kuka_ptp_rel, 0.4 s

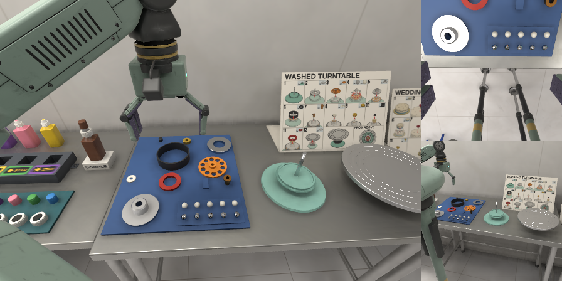R joints -71 114 52 107 53 115 127, 571 60 271, 0 0 -100, 0 -100 0, 120. Torso joints 560. Base. Head -3 38. Camera 242 -5 503, 79 -5 -61, -6 -100 0

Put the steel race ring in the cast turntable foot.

GRIP(120.0)
SET_base({forward 6.7, left 26.2, turn_left -0.68})
